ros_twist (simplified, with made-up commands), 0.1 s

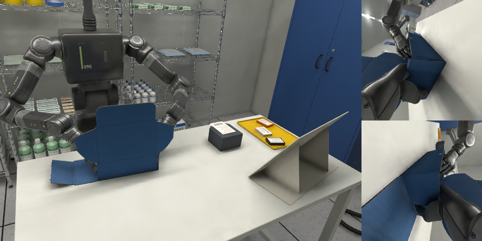R 551 -119 23, 68 -3 -73, 5 100 0, 0, tips 15 42 123, 20 54 126, 8 53 125, -12 51 121, -27 50 109. L 563 103 28, 59 -21 -78, 20 97 -11, 3, tips 13 -34 124, 19 -52 124, 5 -52 126, -13 -53 122, -29 -54 110. Base. Camera 1401 -261 658, -78 45 -45, 47 88 6

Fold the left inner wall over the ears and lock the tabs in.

right_twist: {linear: {x: 0.007, y: 0.004, z: -0.004}, angular: {x: 0.00, y: 0.00, z: 0.00}}
right_gripper: {position: 0.000}
right_thumb: {thumb_x: 0.000, thumb_y: 0.000, thumb_z: 0.000}
right_index: {index_x: 0.000, index_y: 0.000, index_z: 0.000}
right_middle: {middle_x: 0.000, middle_y: 0.000, middle_z: 0.000}
right_ring: {ring_x: 0.000, ring_y: 0.000, ring_z: 0.000}
right_little: {little_x: 0.000, little_y: 0.000, little_z: 0.000}
left_twist: {linear: {x: 0.005, y: -0.001, z: 0.008}, angular: {x: 0.09, y: 0.07, z: 0.07}}
left_gripper: {position: 0.000}
left_thumb: {thumb_x: 0.000, thumb_y: 0.000, thumb_z: 0.000}
left_index: {index_x: 0.000, index_y: 0.007, index_z: -0.010}
left_middle: {middle_x: 0.000, middle_y: 0.000, middle_z: 0.000}
left_ring: {ring_x: 0.010, ring_y: 0.014, ring_z: -0.005}
left_little: {little_x: 0.000, little_y: 0.000, little_z: 0.000}
cmd_vel: {linear: {x: 0.000, y: 0.000}, angular: {z: 0.00}}
